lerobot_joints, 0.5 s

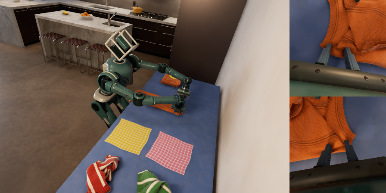R joints 89 17 -87 47 -70 79 -62, 621 -75 859, 0 44 -90, 100 0 0, 34. L joints 88 16 -83 48 -74 80 -59, 619 67 859, 0 -43 -90, -100 -1 0, 35. Torso joints 266. Base. Camera 693 -1230 1761, -25 78 -57, 92 37 10
{"right_j1.pos": 89.1, "right_j2.pos": 16.6, "right_j3.pos": -86.6, "right_j4.pos": 46.5, "right_j5.pos": -69.9, "right_j6.pos": 79.2, "right_j7.pos": -62.0, "right_grip.pos": 31, "left_j1.pos": 87.8, "left_j2.pos": 16.1, "left_j3.pos": -83.2, "left_j4.pos": 47.8, "left_j5.pos": -73.8, "left_j6.pos": 79.8, "left_j7.pos": -59.4, "left_grip.pos": 32, "t1.pos": 265.8, "forward.pos": 0.0, "left.pos": 0.0, "turn_left.pos": 0.0}

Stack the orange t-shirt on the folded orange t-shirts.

{"right_j1.pos": 88.8, "right_j2.pos": 17.3, "right_j3.pos": -86.6, "right_j4.pos": 48.0, "right_j5.pos": -70.0, "right_j6.pos": 78.6, "right_j7.pos": -61.5, "right_grip.pos": 22, "left_j1.pos": 87.4, "left_j2.pos": 16.6, "left_j3.pos": -83.3, "left_j4.pos": 48.9, "left_j5.pos": -74.0, "left_j6.pos": 79.3, "left_j7.pos": -59.2, "left_grip.pos": 22, "t1.pos": 265.2, "forward.pos": 0.1, "left.pos": -0.1, "turn_left.pos": 0.0}
